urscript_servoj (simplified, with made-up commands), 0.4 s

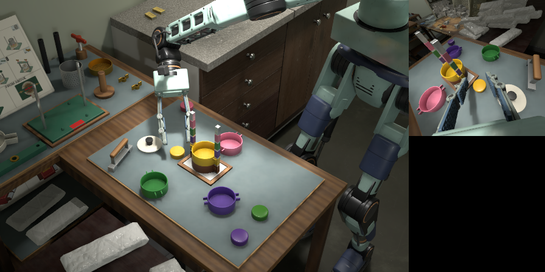R joints 15 91 -51 68 -74 -95 -146, 576 -207 72, 40 66 -63, 85 -52 0, 51. Torso joints 395. Base. Camera 1164 635 955, -48 -59 -65, -78 63 0
servoj([0.2587, 1.5869, -0.8903, 1.1844, -1.2853, -1.6542, -2.5470])
rq_move(160)
set_torso([0.395])
set_base([0.000, 0.000, 0.0000])

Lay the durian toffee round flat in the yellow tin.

servoj([0.2655, 1.6126, -0.8796, 1.1576, -1.2750, -1.6361, -2.5473])
